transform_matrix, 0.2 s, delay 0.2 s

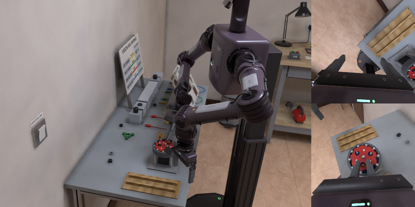R 337 20 147, 40 48 -78, 76 -65 -1, 19. L 328 322 171, -1 -1 -100, 36 -93 0, 109. Base. Camera 608 1370 1069, -13 -87 -47, -99 13 3
right matrix: 0.513 0.759 0.402 0.337 0.586 -0.651 0.482 0.020 0.628 -0.012 -0.778 0.147; gripper: 0.019
left matrix: 0.934 0.358 -0.007 0.328 0.358 -0.934 -0.007 0.322 -0.009 0.004 -1.000 0.171; gripper: 0.109
base: 0.000 0.000 0.000

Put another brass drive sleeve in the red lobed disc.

right matrix: 0.596 0.640 0.484 0.349 0.492 -0.768 0.410 -0.042 0.635 -0.006 -0.773 0.137; gripper: 0.031
left matrix: 0.934 0.358 -0.007 0.328 0.358 -0.934 -0.006 0.322 -0.009 0.003 -1.000 0.171
